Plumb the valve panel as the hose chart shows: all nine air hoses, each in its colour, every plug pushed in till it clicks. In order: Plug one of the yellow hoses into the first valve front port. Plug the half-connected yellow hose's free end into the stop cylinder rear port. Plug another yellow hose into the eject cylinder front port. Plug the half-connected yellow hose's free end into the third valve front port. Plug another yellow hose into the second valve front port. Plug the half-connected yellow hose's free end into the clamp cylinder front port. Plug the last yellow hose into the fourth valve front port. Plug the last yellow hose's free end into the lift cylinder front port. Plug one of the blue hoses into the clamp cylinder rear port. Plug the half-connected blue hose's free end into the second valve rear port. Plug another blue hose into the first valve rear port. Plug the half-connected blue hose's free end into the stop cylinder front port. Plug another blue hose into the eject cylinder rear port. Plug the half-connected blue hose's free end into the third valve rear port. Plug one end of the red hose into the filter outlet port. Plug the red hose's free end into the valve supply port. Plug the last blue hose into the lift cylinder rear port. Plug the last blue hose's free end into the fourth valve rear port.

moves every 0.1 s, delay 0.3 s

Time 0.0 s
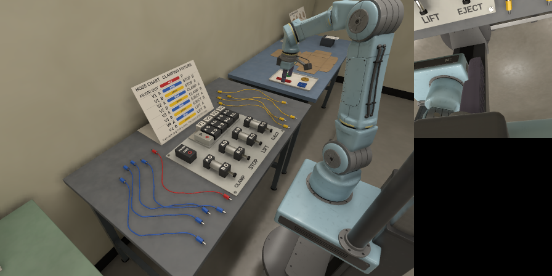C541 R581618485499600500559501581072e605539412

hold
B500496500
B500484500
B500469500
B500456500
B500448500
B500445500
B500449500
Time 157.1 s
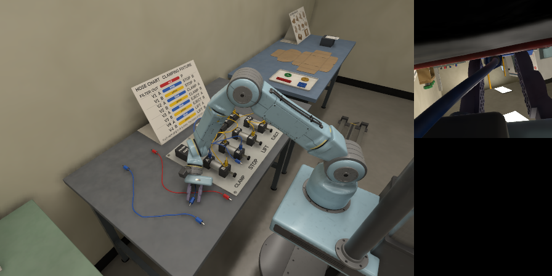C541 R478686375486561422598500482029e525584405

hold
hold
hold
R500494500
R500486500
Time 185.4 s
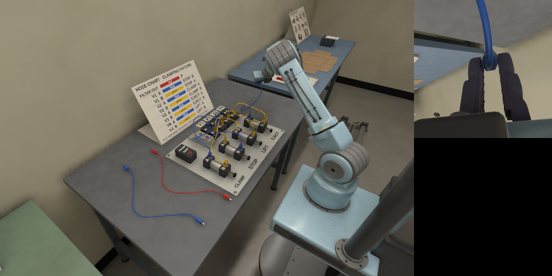C541 R566650547471582549408490461015e563578449

R454480461486476491500
R456482462486477488500
R459487464487477486500
R462492467489477485500
R467498471491477483500
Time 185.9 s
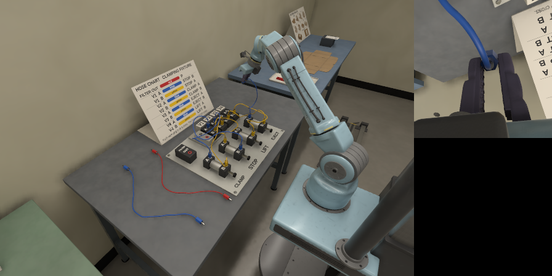C541 R542638527470595510432486428015e560573442

R470503474493478481500
R474509478495479480500
R477513480497479480500
R479520483499480480500
R481527485501481480500
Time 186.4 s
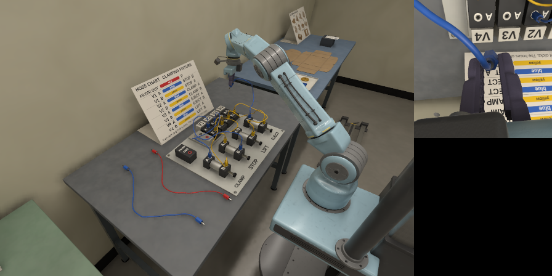C541 R526635512497599488461488409014e551579440

R485537488502482483500
R488545491503484487500
R493546496502488492500
R497541499501492497500
R500529500
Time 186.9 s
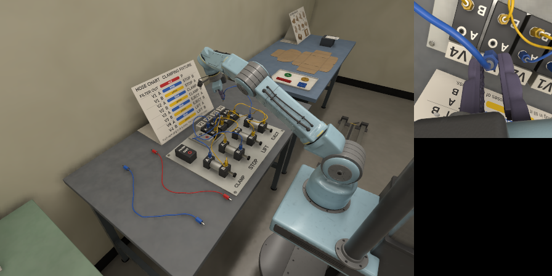C541 R515650503539592495497496400014e536591435

R499517499500498500500
R499507500
R500502500
hold
hold
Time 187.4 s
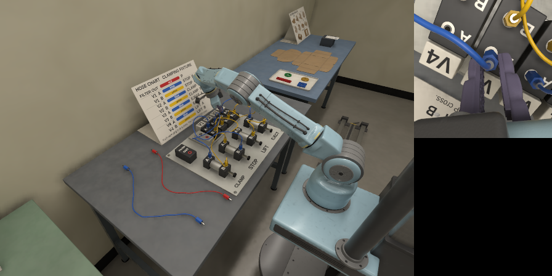C541 R513667502544590501508498400014e529599432

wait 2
R500502500501500500500
R499505500
R499507500501501500500
R499508500
R500507500
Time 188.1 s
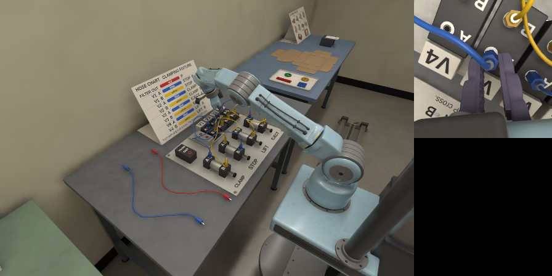C541 R513667502544590501508498400014e529599432

R500505500
R500504500
hold
hold
R500507500
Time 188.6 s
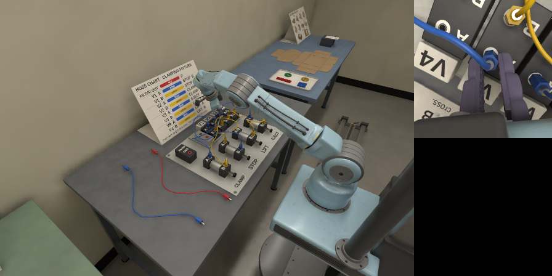C541 R513670502544590502507499400014e528601432

R500511500
R500514500
R500515500500500501500
R500515500
R500509500
R500506500
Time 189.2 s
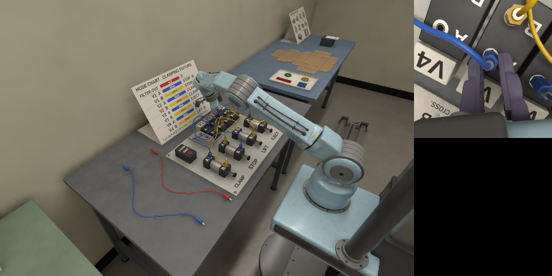C541 R513672502544590502507499400015e528602432

R500502500
hold
hold
R500501501500500500512
R500500502
